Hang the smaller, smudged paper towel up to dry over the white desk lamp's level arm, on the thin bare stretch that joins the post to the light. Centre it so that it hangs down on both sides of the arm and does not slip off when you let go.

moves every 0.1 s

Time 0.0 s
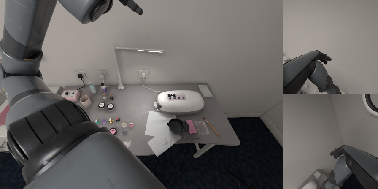C550 R651567279465553577590495544096t517487622i529606624m506607625r482607621e591609199 L486522365554548569566526430096t517513622i529394624m506393625r482393621e407561318

Lr500501500
L501504499498501499500e498498497
L502510498494502498500e495498495
L504521496487504496500t500498501i500501501m500501500r500502500e493501493
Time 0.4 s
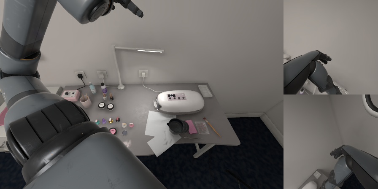C550 R651567279465553577590495544096t517487622i529606624m506607625r482607621e591609199 L487524364556550566566522428096t517513622i529394623m506393625r482394621e406561317

L506534494479507493500t500492502i500504501m500503500r500504500e492505489
L508546491471508490500t500496501m500505500e494512489
L509552488465509489500t500491503i500505502r500504500
L510555486462509488500t500499500i500503500m500502500
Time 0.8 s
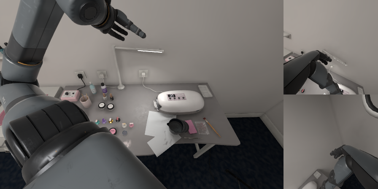C550 R651567279465553577589495544096t517487622i529606624m506607625r482607621e591609199 L491546359572562531555476420091t517506624i529399625m506398625r483399621e404566313

L510554485461508487500t500498501i500503501r500504500
L509551484460506487500t500492502i500506501m500503500
L509548483459504487500t500499500i500502500m500505500r500503500
L508545483459502487500i500502499m500505500r500503500
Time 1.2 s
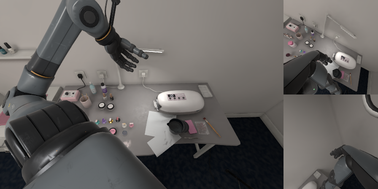C550 R651567279465553577590495544096t517487622i529606624m506607625r482607621e591609199 L496565351584554494541429442082t517501625i528404626m506400625r483402621e405578308

L508544483459500487500t500502498i500501499m500505500r500503500
L507542483460497487500t500499499i500502499m500504500r500504500
L507541482460495488500i500503500m500504500
L507540482460494489500t500496500i500503500m500504500r500503500
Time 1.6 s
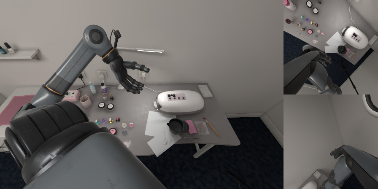C550 R651567279465553577590495544096t517487622i529606624m506607625r482607621e591609199 L500584342594520473521402503079t517501624i528406625m506406625r483406621e408590299

L506538483461493490500t500493501i500504501r500504500
L506537484461492491500t500498500i500503500m500502500r500503500
L506538484461491492500t500497500r500505500
L506538484461490493500t500490500i500505500m500503500
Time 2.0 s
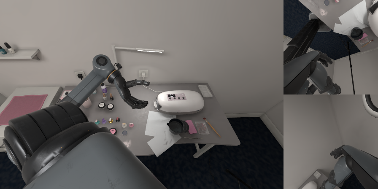C550 R651567279465553577590495544096t517487622i529606624m506607625r482607621e591609199 L502600336598491483503419559071t517497624i528410625m506408625r484411621e412601287

L506538485461489493500t500500499i500501500
L505539485460488494500t500498500i500504500m500505500r500503500
L505540484459487495500t500498500m500502500r500504500
L505541484460487496500t500486500i499508500m500504500
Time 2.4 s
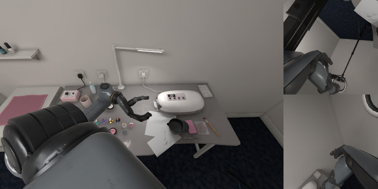C550 R651567279465553577590495544096t517487622i529606624m506607625r482607621e591609199 L505617331597479511482468593062t517492624i527414625m506413625r484415621e417609272

L506542484460487497500t500496500i500503500m500504500r500503500e518512461
L506542484460487497500t500498500i500504500m500505500r500503500
L505543484460487497500t500501500m500501500r500505500
L505545483460487497500t500492499i500505500m500502500e511499470
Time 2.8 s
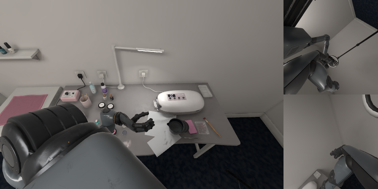C550 R651567279465553577590495544096t517487622i529606624m506607625r482607621e591609199 L507633326592487538465520592053t517487624i527418625m506417625r484418621e425612256

L505545482461487498500t500501500i500501500m500501500e503495477
L505547480461487498500t500492499i500505500m500504500r500503500e497493483
L505548479461487498500t499500500i500503500m500503500e497494486
L505550477460487499500t500497500i500504500m500505500r500504500e498495488
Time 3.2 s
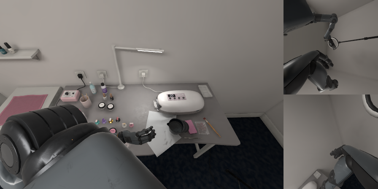C550 R651567279465553577590495544096t517487622i529606624m506607625r482607621e591609199 L509657317581514557452572550044t517482623i526423625m506420625r485422621e426610248

L506551475460487499500i500503500m500505500e501497489
L506551472461487499500t500499500m500505500r500503500e502498492
L506551470462487499500t500496500i500503500m500501500e503500495
L506550472467489499500t501491499i500506499m500501500e506503500
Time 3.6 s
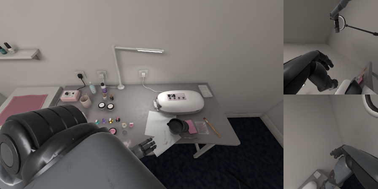C550 R651567279465553577590495544096t517487622i529606624m506607625r482607621e591609199 L511681305571544555450587494038t517480624i526426625m506424625r485425621e427610245

L506547477472491499500t500498500i500502500m500501500e509508506
L506542484479494500500t500502500i500499500e510510513
L506536492487497501500e513512517
L504527498494498501500e514511515
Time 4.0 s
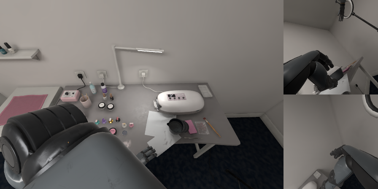C550 R651567279465553577590495544096t517487622i529606624m506607625r482607621e591609199 L514698298568557547453582468037t517480623i526427625m506425625r485426621e432614250

L503517501i500499500e512508509
L502508501
hold
hold
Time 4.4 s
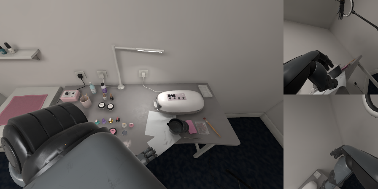C550 R651567279465553577590495544096t517487622i529606624m506607625r482607621e591609199 L514702299567557547453582467038t517480623i526426625m506425625r485426621e435616253

hold
L500501501
L501505501
L504510501499500501500
L508516501499501502500
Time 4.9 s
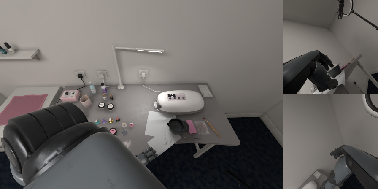C550 R651567279465553577590495544096t517487622i529606624m506607625r482607621e591609199 L515704299567558547453581466038t517480623i526426625m506425625r485426621e437617254

L510522502498501502500
L511524505498500502500
L512522506499500503500
L515515508
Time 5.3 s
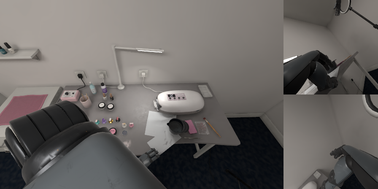C550 R651567279465553577590495544096t517487622i529606624m506607625r482607621e591609199 L519712300565560546451580465038t517480623i526426625m506425625r485426621e449622260

L515509510
L515504511
L513500510
L508495508
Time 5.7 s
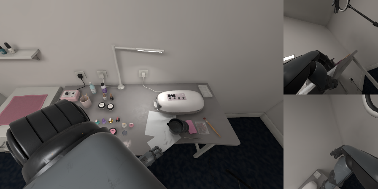C550 R651567279465553577590495544096t517487622i529606624m506607625r482607621e591609199 L526716305565561545450579465038t517480623i526426625m506425625r485426621e456623264

L504490505
L500487503
L499485502
L498485502
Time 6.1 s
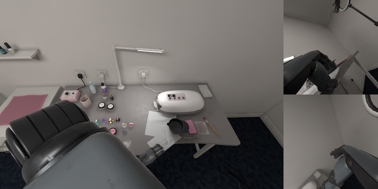C550 R651567279465553577589495544096t517487622i529606624m506607625r482607621e591609199 L527711307564562545449579465038t517480623i526426625m506425625r485426621e449622261

L497486503t500499500i500501500m500502500r500502500
L495489506t500496500i500503500m500501500r501506500
L494492509t500498500m500502500r500502500
L493495512i500501500r500505500
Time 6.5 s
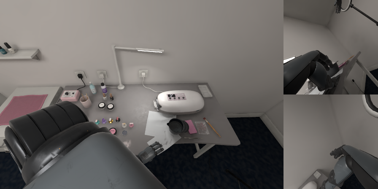C550 R651567279465553577589495544096t517487622i529606624m506607625r482607621e591609199 L525706309564562545449579465034t517478623i526428625m506427625r485430621e443620259

L491498513t500495499i500503499m500503499r500504500
L491499513t500496500i500505500m500504500
L492500512m500505500r500504500
L494500509t500498500i500504500
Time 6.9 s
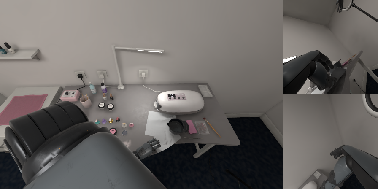C550 R651567279465553577590495544096t517487622i529606624m506607625r482607621e591609199 L521705315565562545449579465026t517474623i525432625m506431624r486434621e441620261

L496500506t500497500i500504500m500505500
Lt500499500i500501500m500499500r500503500
Lt500495499i500503499m500501499r500503500
L500501500499500500500t500497500i500503500m500504500
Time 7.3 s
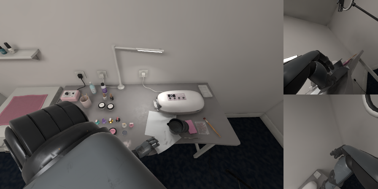C550 R651567279465553577590495544096t517487622i529606624m506607625r482607621e591609199 L520705316565561545449579465021t517472623i525435624m506433624r486437621e440620262

Lt500497500i500504500m500504500r500505500
L500500500t500498501m500504501r500505500
Lt500497500i500504500m500504500r500505500
Lt500497500i500504500m500505500r500505500
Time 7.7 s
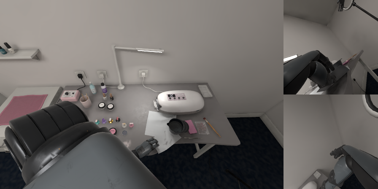C550 R651567279465553577590495544096t517487622i529606624m506607625r482607621e591609199 L520705316565562545449579464013t517468624i525439625m506438625r486442621e440620262

Lt500496500i500504500m500505500r500505500
Lt500496500i500505500m500505500r500505500
Lt500496500i500505500m500505500r500505500
Lt500496500i500505500m500505500r500505500
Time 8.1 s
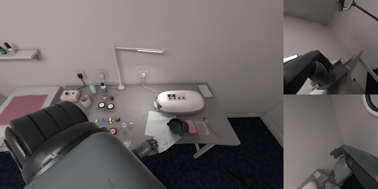C550 R651567279465553577590495544096t517487622i529606624m506607625r482607621e591609199 L520705316565562545449579464005t517465623i524444625m506443625r487447621e440620262

Lt500496500i500505500m500505500r500505500
Lt500496500i500505499m500505500
Lt500495500i500505499m500505500
Lt500494500m500505500
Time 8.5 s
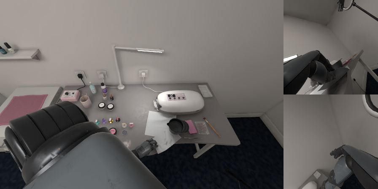C550 R651567279465553577590495544096t517487622i529606624m506607625r482607621e591609199 L520705316565562545449579464000t517462624i524448625m506449625r487453621e440620262

Lt500497499i500503499m500501499
Lt501490497i499507498m500504498
Lt501485495i499510497m500506497
Lt502482494i499511496m500507497
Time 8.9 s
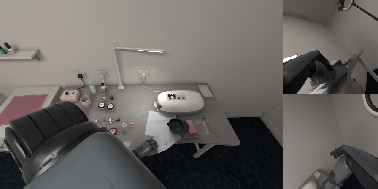C550 R651567279465553577590495544096t517487622i529606624m506607625r482607621e591609199 L520705316565562545449579464000t517462624i524448625m506450625r487453621e440620262

Li499511496
hold
hold
L501497502
L501493504500501500500
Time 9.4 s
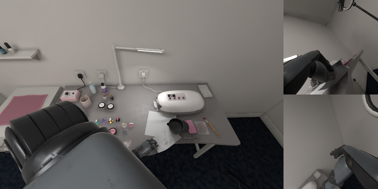C550 R651567279465553577590495544096t517487622i529606624m506607625r482607621e591609199 L520704317565562545449579465000t516462625i524449625m506450625r487453621e440620262

L503487507500503501500
L504482509500504501500
L506477512499504502500
L507475514499504502500
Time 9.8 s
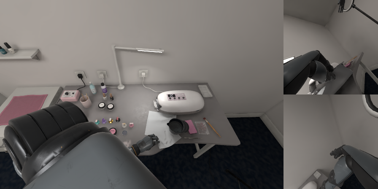C550 R651567279465553577589495544096t517487622i529606624m506607625r482607621e591609199 L523696321566564540446577467000t516462625i524449625m506450625r487453621e434618262

L510474514499504502500
L512474511498503503500
L511474509498501503500
L508475506499500503500
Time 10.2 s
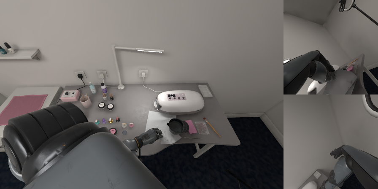C550 R651567279465553577590495544096t517487622i529606624m506607625r482607621e591609199 L527687325564567537442574467000t516462625i524449625m506450625r487453621e428615262

L503477502499500502500
L497478498499500502500
L492478496
L490478495
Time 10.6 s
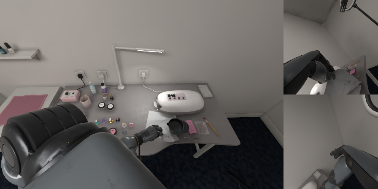C550 R651567279465553577589495544096t517487622i529606624m506607625r482607621e591609199 L525676325562570536439572466000t516462625i524449625m506450626r487453621e423612257

L490475495501500499500
L491472496501500498500
L492467499
L492463503501500498500
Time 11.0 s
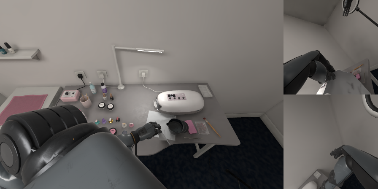C550 R651567279465553577589495544096t517487622i529606624m506607625r482607621e591609199 L522663324564568536441573467000t516462625i524449625m506450626r487453621e417606253

L490461510501500498500
L487462518501500498500
L484462525501500498500
L481464531501499498500
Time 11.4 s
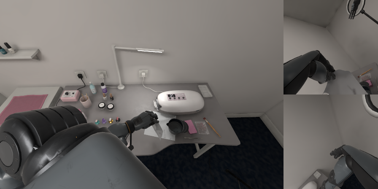C550 R651567279465553577590495544096t517487622i529606624m506607625r482607621e591609199 L516646332565566537442575468000t516462625i524449625m506450626r487453621e409600255

L479464533500498498500
L479464533501498499500
L480464533501497499500
L480465533501497498500
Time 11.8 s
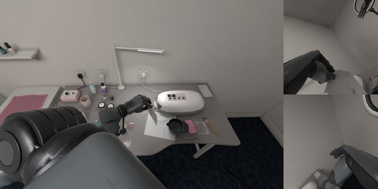C550 R651567279465553577590495544096t517487622i529606624m506607625r482607621e591609199 L507630346565564540445576466000t516462625i524449625m506450626r487453621e403593261

L479465533501496498500
L479464534501495499500
L479464533501494499500
L480464533501493499500
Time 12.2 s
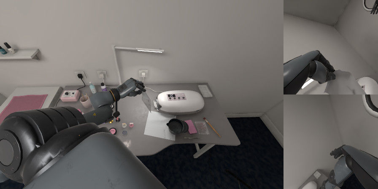C550 R651567279465553577590495544096t517487622i529606624m506607625r482607621e591609199 L499617359564563544448578464000t516462625i524449625m506450625r487453621e398587265

L480465533501492499500
L480464533501491499500
L480464532501491499500
L480464532501490499500
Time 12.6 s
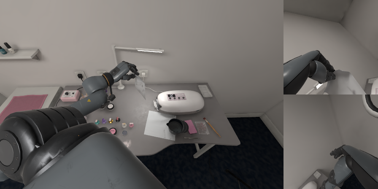C550 R651567279465553577590495544096t517487622i529606624m506607625r482607621e591609199 L488599375558561553455579458000t516462625i524449625m506450625r487453621e398586268

L480464533501488499500
L480464533501487499500
L481464532502486500500
L481465532502485500500
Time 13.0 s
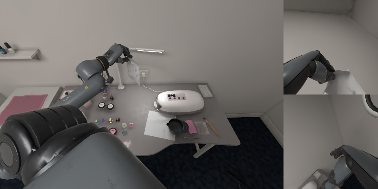C550 R651567279465553577590495544096t517487622i529606624m506607625r482607621e591609199 L479583389548560564464580452000t516462625i524449625m506450625r487453621e402592272

L482465533501483499500
L482465532501482499500
L483466531501482500500
L484467530502482500500
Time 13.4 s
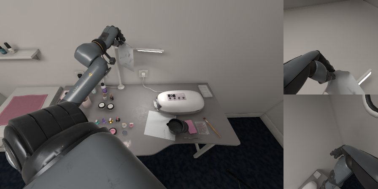C550 R651567279465553577590495544096t517487622i529606624m506607625r482607621e591609199 L471568403531559575478581446000t516462625i524449625m506451625r487453621e412603283

L485468530502482500500
L487470530501483500500
L491473532501485500500
L495477536501489500500
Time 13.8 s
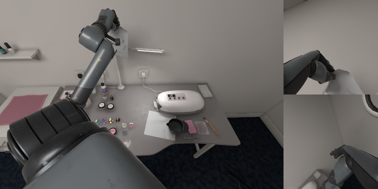C550 R651567279465553577590495544096t517487622i529606624m506607625r482607621e591609199 L464556416513557581492582443000t516462625i524449625m506451625r487453621e423606300

L500481540501493501500
L504484542
L506488542
L507491540
